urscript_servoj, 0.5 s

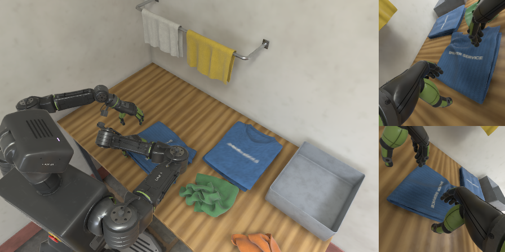R joints 74 2 -90 107 42 -115 121, 396 52 923, 1 2 -100, 91 -42 0, 72, tips 15 3 124, 21 90 126, 4 90 126, -13 91 121, -28 92 108. L joints 73 49 -79 93 90 -53 -17, 528 166 926, 0 -1 -100, -55 83 -1, 71, tips 15 -4 124, 21 -90 126, 4 -90 125, -12 -91 122, -28 -92 108. Torso joints 433. Base. Camera -89 -507 1924, 57 31 -76, 48 -88 0
servoj([1.2907, 0.0343, -1.5737, 1.8664, 0.7410, -2.0076, 2.1154]) # right
rq_move(64) # right
set_thumb([0.015, 0.003, 0.124]) # right
set_index([0.021, 0.090, 0.126]) # right
set_middle([0.004, 0.090, 0.126]) # right
set_ring([-0.013, 0.091, 0.121]) # right
set_little([-0.028, 0.092, 0.108]) # right
servoj([1.2803, 0.8626, -1.3791, 1.6260, 1.5680, -0.9175, -0.3022]) # left
rq_move(66) # left
set_thumb([0.015, -0.004, 0.124]) # left
set_index([0.021, -0.090, 0.126]) # left
set_middle([0.004, -0.090, 0.125]) # left
set_ring([-0.012, -0.091, 0.122]) # left
set_little([-0.028, -0.092, 0.108]) # left
set_torso([0.433])
set_base([0.000, 0.000, 0.0000])

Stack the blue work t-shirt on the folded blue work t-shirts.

servoj([1.2907, 0.0359, -1.5738, 1.8650, 0.7410, -2.0054, 2.1134]) # right
servoj([1.2804, 0.8599, -1.3795, 1.6226, 1.5682, -0.9177, -0.3031]) # left
rq_move(64) # left
set_thumb([0.015, -0.003, 0.124]) # left
set_base([0.015, 0.098, -0.3026])
